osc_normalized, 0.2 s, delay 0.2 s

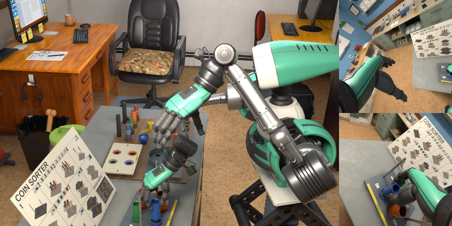R 467 115 100, 0 0 -100, 97 23 0, 24, tips 15 27 124, 24 66 125, 6 66 125, -10 42 56, -22 42 51. L 425 331 480, 0 -1 -100, -96 -26 0, 96, tips 15 12 123, 21 -106 124, 4 -106 125, -13 -107 122, -28 -104 102. Base. Camera 548 1185 977, -10 -89 -45, -99 11 1

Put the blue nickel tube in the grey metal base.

[-0.001, 0.000, -0.027, 0.000, 0.000, 0.000, 0.80, 0.000, 0.000, 0.000, 0.000, 0.000, 0.000, 0.000, 0.000, 0.000, 0.000, 0.000, 0.000, 0.000, 0.000, 0.000, 0.000, 0.000, 0.000, 0.000, 0.000, 0.000, -1.00, 0.000, 0.000, 0.000, 0.000, 0.000, 0.000, 0.000, 0.000, 0.000, 0.000, 0.000, 0.000, 0.000, 0.000, 0.000, 0.000, 0.000, 0.000]
